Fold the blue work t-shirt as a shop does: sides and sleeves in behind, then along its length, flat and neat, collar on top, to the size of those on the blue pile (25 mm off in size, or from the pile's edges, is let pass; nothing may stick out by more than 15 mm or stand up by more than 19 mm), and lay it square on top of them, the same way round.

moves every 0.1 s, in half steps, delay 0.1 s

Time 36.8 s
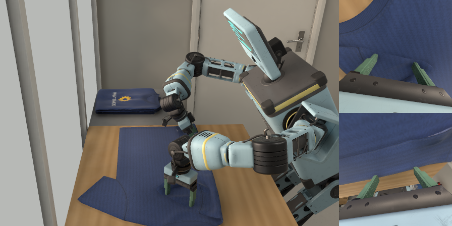C526 R535707609557582504492500600095e533642675 L513712507500600500419500558095e573635464

L506500489500492500500
L507500490500492500500
L507500490500494500500
L507502490500492500500
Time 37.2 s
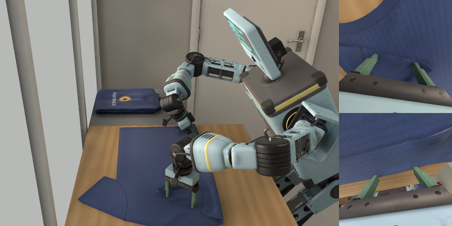C526 R535707609557582504492500600095e533642675 L514712505500600500416500554095e575635462

L507502490500492500500
L507500490500492500500
L507500490500492497500e504496498
L506500492500494497500e504496498
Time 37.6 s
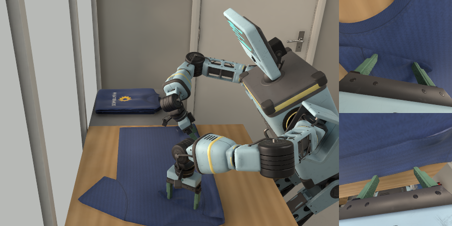C526 R535707609557582504492500600095e533642675 L516712503500600500413500549095e576635461

L503500492500494500500e505498496
L503500492e505498496
L504500495500496500500
hold
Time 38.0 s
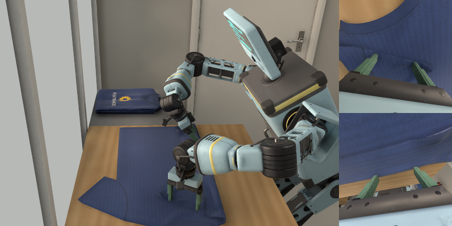C526 R535707609557582504492500600095e533642675 L517712502500600500411500545095e578634460

hold
hold
hold
L503490500500502500500
R500502500 L504478498500504500500e506502495
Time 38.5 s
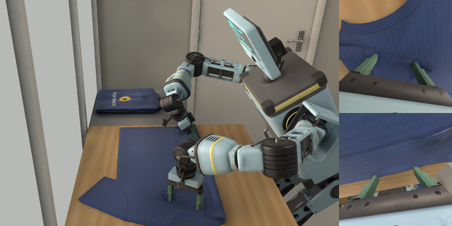C526 R535707609557582504492500600095e533642675 L517712502501600500411500545095e578634460

L506470499501510498500e509508492
R498502499 L510474500504514495500
R498502499 L513482503506520492500
L514490505509524489500
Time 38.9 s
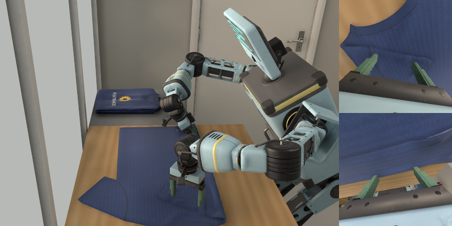C526 R535707609557582504492500600095e533642675 L519706502504600503416502554095e580635458

L515494507511526489500
R500502500 L520494507511526489500
L526494509510526487500
L527496511511526486500
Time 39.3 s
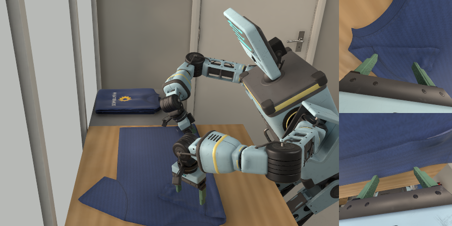C526 R535708609557582504492500600095e533642675 L524705504514599509429504570095e580636458

L529496512511526486500
R500502500 L530496510510526487500
L530496510510526487500
L529496512511526486500
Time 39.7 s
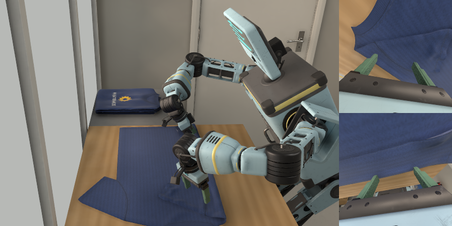C526 R535708609557582504492500600095e533642675 L530704506526596513445504583095e580638458

R500502500 L527496511511526486500
L524498508510526487500e494498505
R500502500 L524500508510526487500
L526500509508526486500
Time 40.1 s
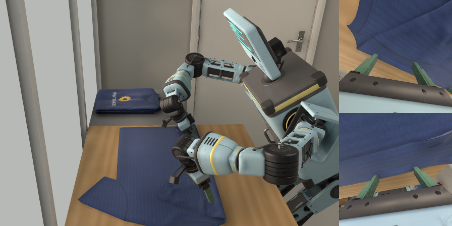C526 R535708609557582504492500600095e533643675 L536703508538591514463501593095e578638459

R500502500 L527508511507526485500
R500506500 L529516512505526484500
R500506500 L527522511502524484500
R500504500 L521524509502520484500
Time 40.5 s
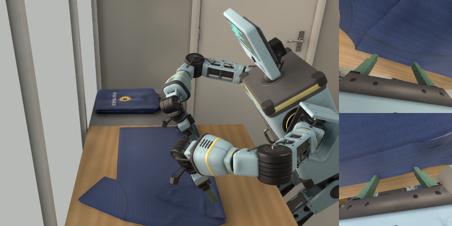C526 R535709609557582504492500600095e533643675 L542706511551586508482501598095e574641462

R500504500 L515524504503516487500
R500504500 L509520502502512491500
L504510501
L502502501500502500500
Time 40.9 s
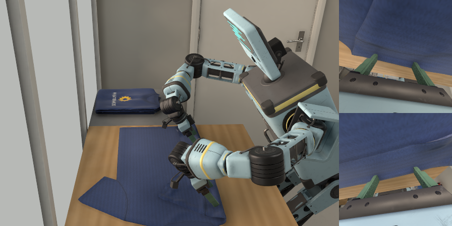C526 R535710609557582504492500600095e533644675 L544710512557582505491500600095e571643464

hold
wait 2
L500502500
R500502500
R500504500
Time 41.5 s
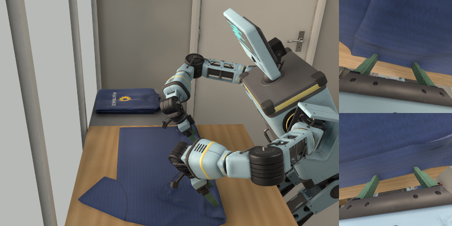C526 R535710609557582504492500600095e533644675 L544711512557582504492500600095e571643464

R500504500
R500504500
L500502500
R500504500
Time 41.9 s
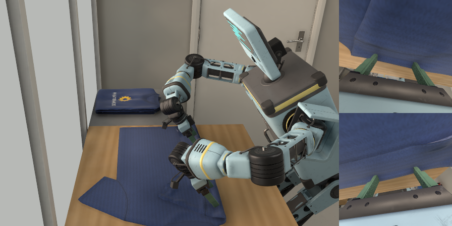C526 R535711609557582504492500600095e533644675 L544711512557582504492500600095e571643464

hold
R500504500
hold
L500502500
hold
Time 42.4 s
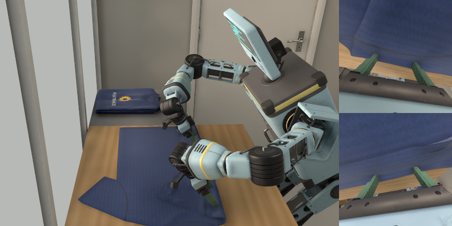C526 R535711609557582504492500600095e533645675 L544711512557582504492500600095e571643464

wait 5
L500502500
R504502501 L503502500
R509504502 L510502500
R519502502 L517500501
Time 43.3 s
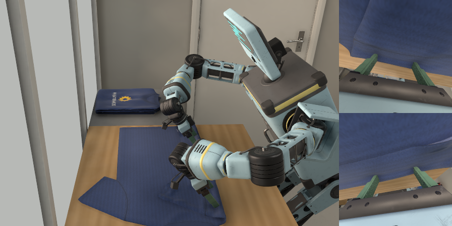C526 R536711609557582504492500600095e533645675 L545711512557582504492500600095e572644463

R526502502 L524500501
R532502502 L530502503
R536502502501500498500 L533502503
R538502504 L536500502
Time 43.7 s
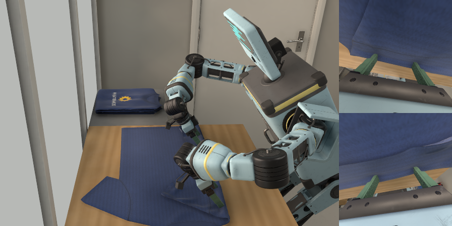C526 R541711609557582504492500600095e534644677 L550712512557582504492500600095e575644460

R538502504 L536500502
R538502504 L536502502
R539502502 L534502501
R537502501 L534500501
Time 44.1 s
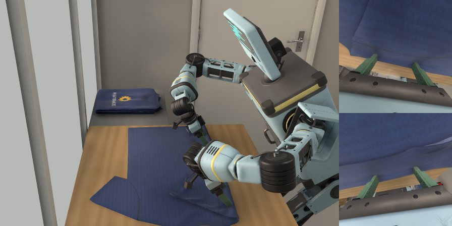C526 R549711610557582505492500600095e535644680 L558712513557582504492500600095e579644457

R538502504 L536500502
R538502504 L535502504
R538502504 L535502504
R538502504 L534500501
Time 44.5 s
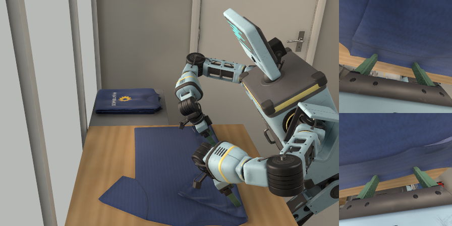C526 R557711611557582505492500600095e535645682 L566712514557582504492500600095e584645455

R539502502 L537500501
R539502502 L536502502
R536502502 L534502501
R536502502 L534500501
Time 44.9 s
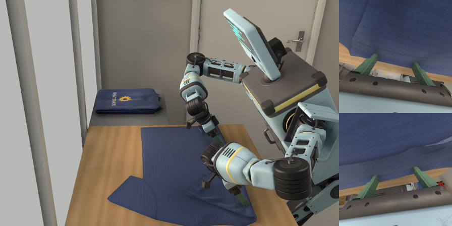C526 R565711611557582505492500600095e536645683 L573712514557582504492500600095e588646452

R538502504 L536502502
R539502502 L536502502
R538502504 L535500504
R536502502 L533502503500502500500
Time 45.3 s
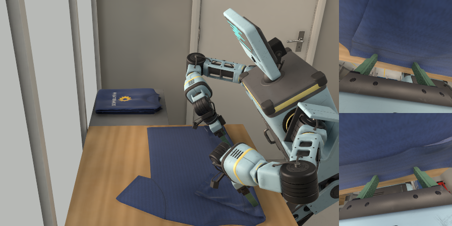C526 R572711612557582505492500600095e536645683 L581712515557582504492500600095e592647450

R534502501 L532502502
R530502503 L527500501
R523502503 L522502501
R514502501 L514502501
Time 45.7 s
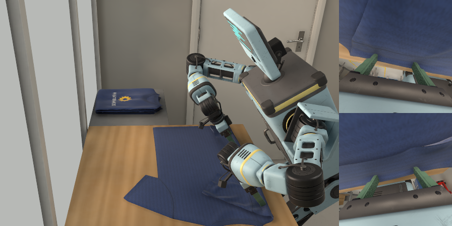C526 R579712612557582505492500600095e536646683 L588712515557582504493500600095e596648449

hold
R504502501
hold
hold
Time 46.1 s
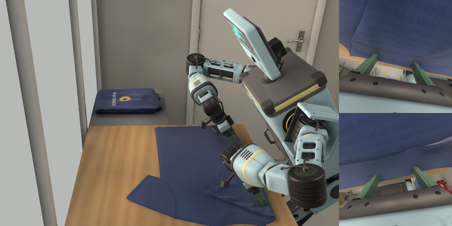C526 R580712612557582505492500600095e536646683 L589712515557582504492500600095e596648449

R499486502500504503500 L496486499500504503500
R496470502501508506496 L493472500501508506497
R490466503501516508500 L488468499501514508500
R485470506503522510491e517466528 L483470499501520508495
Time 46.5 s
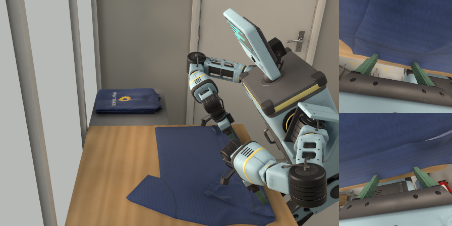C526 R579707613555583502497499600095e537642686 L588708515555584502497500600092e596646449

R476474509504526511500e522464534 L467474500503526510500
R466480512504530511486e525474539 L453480499504532511495
R455482516504532511500e530478540 L438480498506532512500
R444480520506530512495 L428478498506532512495
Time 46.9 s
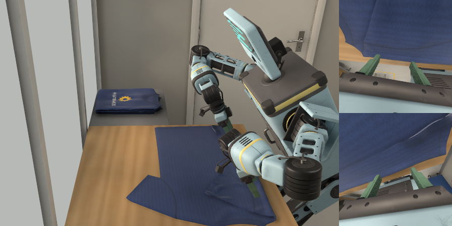C526 R573702615547588494518497598081e543636695 L580702515547588493518498598082e590642452

R439480524506530512500 L420480496504530511500e463480522
R435480523504530511495 L413480499504530511495e461478525
R433482525504530511500 L410480499504530511500e462480526
R435484523504528511496 L411484498504528511495
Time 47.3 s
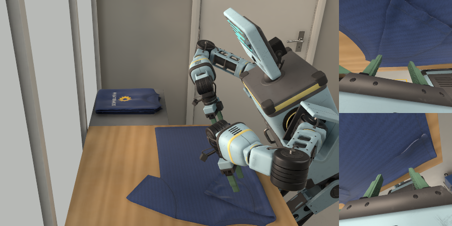C526 R559697620537592487541497591071e550632703 L561698514537592487541496591072e581638457

R435486523504526511500 L410484496504526511500
R433486522504528511494 L410486496504528511495
R433490522506530512500 L411490498504530511500
R435494523506530512496e513488510 L413492499504530511495e472492527
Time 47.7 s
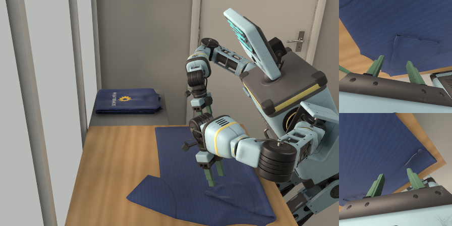C526 R544694625526595482560498580061e554632707 L541694513527595483560497580062e574637463

R435498523507530510500 L411496498506530512500e472492527
R437500520508530509496 L411500498507532510496e473498525
R435504519510530507500 L411506498510530507500e473504525
R435508519509528504496 L408510498509528504497
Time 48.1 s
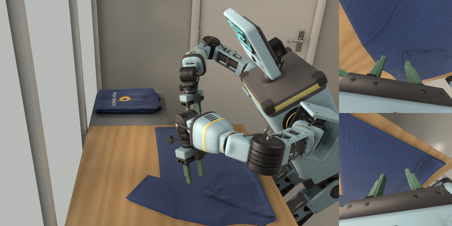C526 R530694629515597483577499564053e554630707 L522693513516597483577499564053e567636468

R437510520510526503500 L410512499509526504500
R437512520511526506496 L413512499511526506496
R437514517511526506500 L411514498511528506500
R437516517509528504495e485494481 L411516498511528506495e464512543
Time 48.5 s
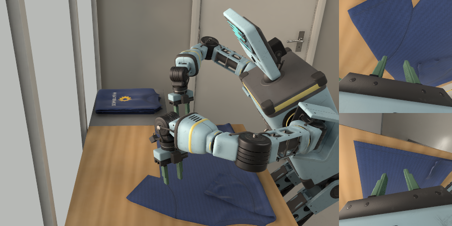C526 R516696633509599488589498546045e551630704 L502696512510599488588497547046e560640476

R439518517511530506500 L413518499511530506500e468514546
R442516516511530506496 L417520500510532507495e465518549
R451518515511530506500 L430522499511532506500e476520542
R460518512511530506500 L443520499511530506500
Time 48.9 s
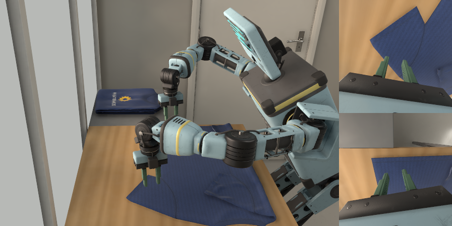C526 R502700637504600494597498525036e547629699 L483700511504600494597498524036e552643487

R471524508509524504500 L457526500509524504500
R479530504508518503500 L467534500506518505500
R485534503 L477538500
R490532503502502501497 L487534500
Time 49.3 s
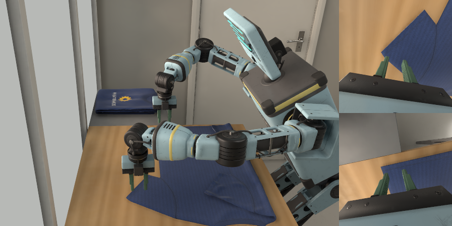C526 R496705638500600500600500508036e544631695 L475706511501600500600500508036e549648493

R496520502 L494522501
hold
hold
hold
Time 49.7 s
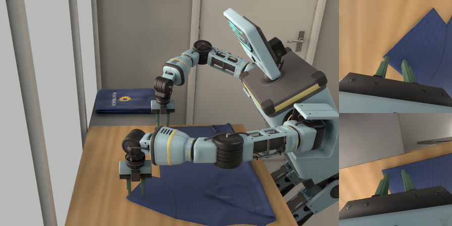C526 R496709639500600501600500508033e544632695 L473710511500600500600500508036e548650494

R500500500
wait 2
R497504500 L498504499
R494508501 L496508499
R494512501 L494510501
R494510501 L494508501
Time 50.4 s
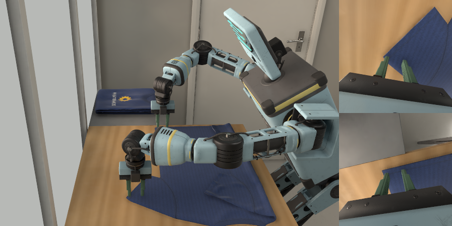C526 R495710639500600501600500508033e543633694 L473711511500600500600500508036e548651495

R494510501497500500500 L496508499502502501500
R494510501 L496508499
R497506500
hold
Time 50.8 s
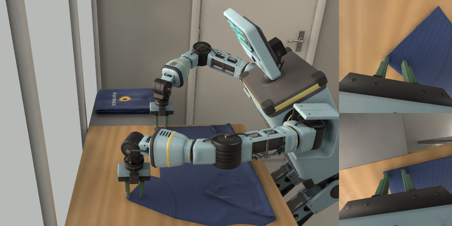C526 R494712639500600499600500508033e543635694 L472712511500600500600500507036e548652496

hold
L500502500
R500502500 L500504500
R500506500 L500506500
R500508500 L500506500
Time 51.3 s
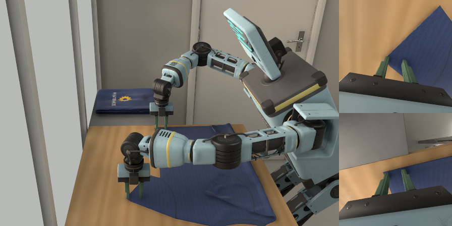C526 R494713639500600499600500508033e543635694 L472713511500600500600500507036e548652496

R500508500 L500508500500500500497
L500508500
L500508500
hold
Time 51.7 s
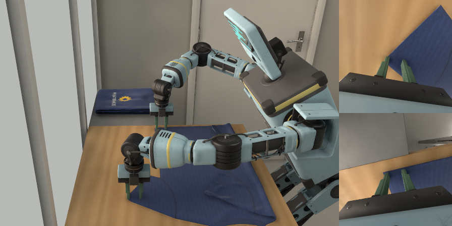C526 R494713639500600499600500508033e543635694 L472713511499600501600501507033e548652496

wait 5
R500508500501500498496 L500508500500500497497
R503508500 L502508501
R504508501500500500496 L503508500500500500495
R506508499 L506508499
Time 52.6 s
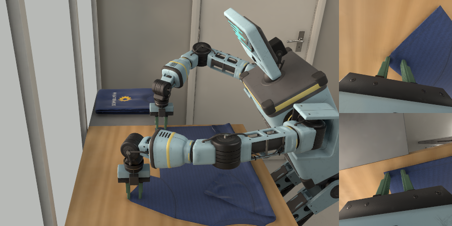C526 R494713639500600500600500508026e543635694 L472713511500600501600500507025e548652496

R504508501500500500496 L506508499498500499496
R504506501 L506508499
R504508501498500499496 L506508499501500498496
R506508502 L506508499
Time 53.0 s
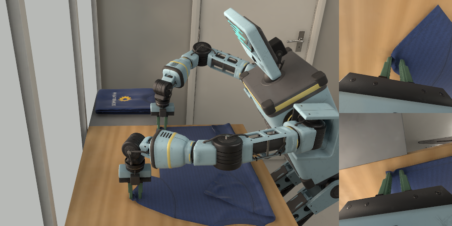C526 R495713639499600499600501508018e543635695 L473713511500600501600500507018e548652494

R506508502501500498495 L506508499498500499496
R506508502 L506508499498500499500
R507508500500500500493 L506508499500500500493
R509506502500500500493 L508508499500500500493
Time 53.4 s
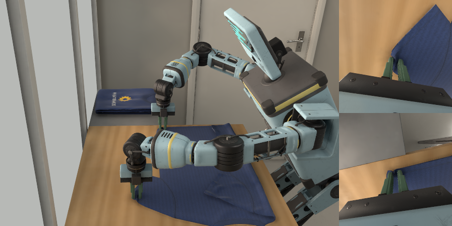C526 R496713639500600500600500508007e544635695 L474713511500600501600500508007e549652492

R508508503 L508508499
L504508498500500497500
hold
hold
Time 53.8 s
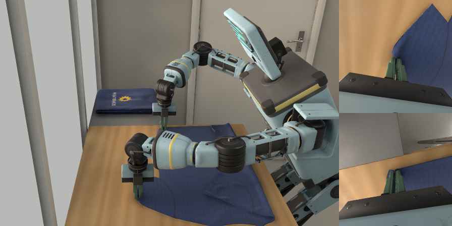C526 R497713639499600500600501508005e544635696 L475713512500600501600500507005e549652491

hold
hold
R503504502 L504500498499500502500
R503500502500500503500 L504488498498500503500
R503496500499502504500 L504472498499498504500
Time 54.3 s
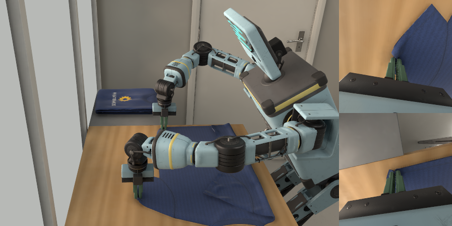C526 R497713639498600500600502508005e544634696 L475712511498600500600502507005e550651490

R503490500501502506500 L504460501500498507500
R502486501500500507500 L507454500498500509500
R503484502498500509500 L512452501498500509500
R504484501500500510500 L516452499500500510500
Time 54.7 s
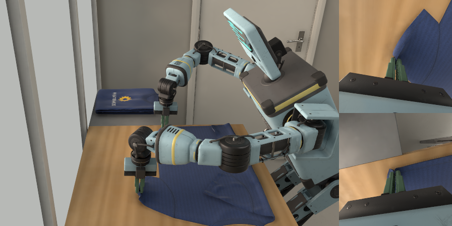C526 R497710639494600499600506507005e546633699 L477704511493600499599507508005e553647484

R506486499500500510500 L520456500500500510500
R508486499500500507500 L522458501500500507500e522474471
R509486502500500507500 L523458503500500507500e525474471
R509486502500500510500 L528460503498500509500e526478469
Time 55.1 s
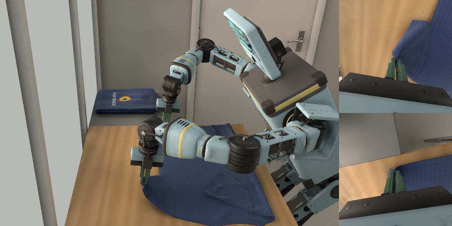C526 R499707639487599499599513507005e549631701 L481694512486599498599514508005e559641477

R510488500500500510500 L532462502500500510500e527484468
R510488500498500509500 L532464502501500508500e527482471
R512490501500500507500 L534468501500500507500
R512490501500500507500 L536468502500500507500
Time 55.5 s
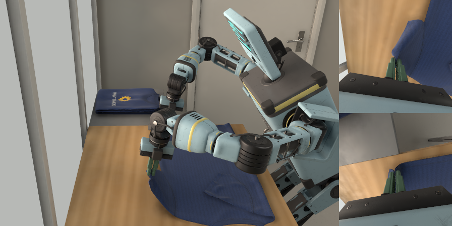C526 R501704639479598498598521507005e551630704 L489685512478598498597522508005e565637470

R513490500500500507500 L538470504500500507500
R513490500500500510500e511510516 L540472503500500507500
R514492501500500510500e513514520 L542476502500500507500
R514494501500500507500 L543478503500500507500
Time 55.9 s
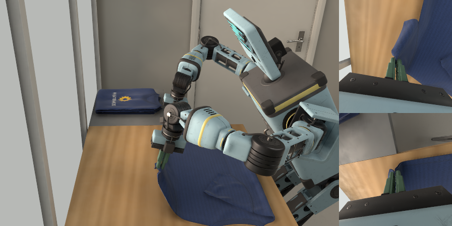C526 R504702640473596498596527507005e554631708 L497679513473596497596527508005e572635465

R513492500500500507500 L543480503500500507500
R514492501500500507500 L543482503500500507500
R514494501500500507500 L545484504500500507500
R514494501498500509500 L546484505500500510500
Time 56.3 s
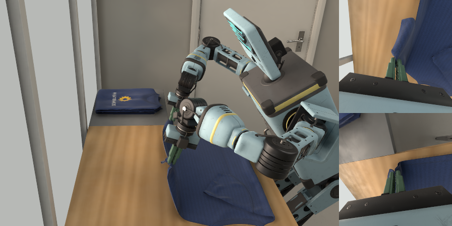C526 R507701640468595497594532507005e556631710 L506675514467594497594533508005e578635460

R514496501500500510500 L546488502500500510500
R516496502501500508500 L548492504500500507500
R514496501500500507500 L548496504501500506500e531496483
R514498501500500507500 L543496503500500507500
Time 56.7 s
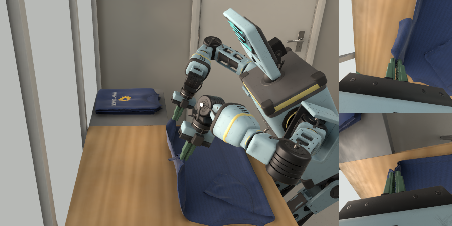C526 R510699640462592497592538507005e559632712 L517673515461592497592539508005e585635455

R514498501500500507500 L542496502498500506500
R510498500501500506500 L532498502499500504500
R507500500499500504500 L522500501500500503500
L512500501
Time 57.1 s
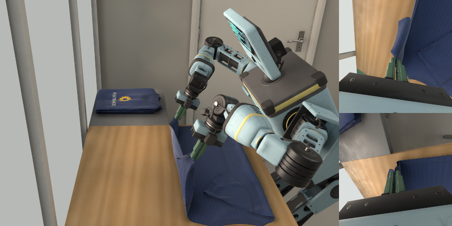C526 R513699640457590497590543507005e560632714 L525672515457590496590544507005e590635453

L504500501
hold
hold
hold
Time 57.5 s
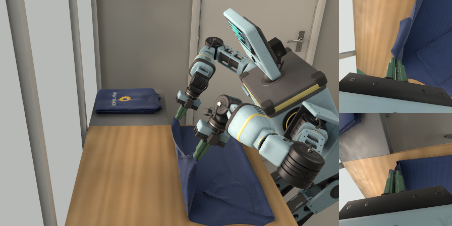C526 R513699640457590496590543507005e560632714 L526672515457590496590544507005e590635453

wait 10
R500500503 L499500502
R499500504 L498500503 B499501500
R498500506 L498500506 B499502501
R498500506 L498500506 B499503501
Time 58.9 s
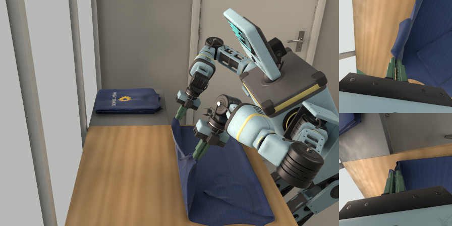C526 R513699641457590496590543507005e561633714 L526672516457590496590544507005e590635453

R497500508 L494500508 B499504501
R496500512 L493500512500502500500 B498505501
R496500515500502500500 L493500512 B498505502
R496500515 L493500515 B497506502
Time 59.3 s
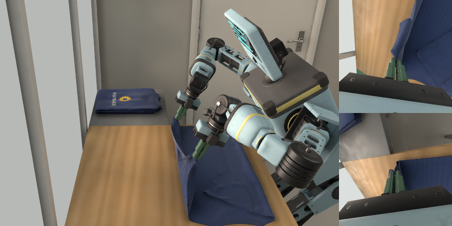C526 R513699641457590496590543507005e563634714 L526672516457590496590544507005e589634452

R495500516 L492500517 B497507502
R495500519 L489500517 B497508502
R494500521e514498508 L488500519502502501500 B497508503
R493500522500502500500e514498508 L487500523 B496509503
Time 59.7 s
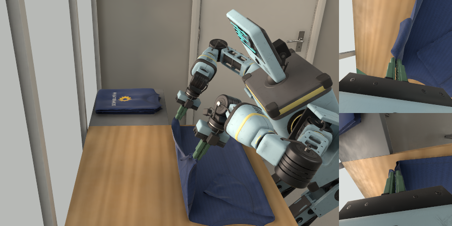C526 R513699641457590496590543507005e567634712 L526672516456590496590544507005e587633451

R492500524 L487500523 B496510503
R493500525500502500500 L489500524 B496510503
R492500527 L485498526499502502500 B495511503
R491500528 L484500528e476486522 B495511503
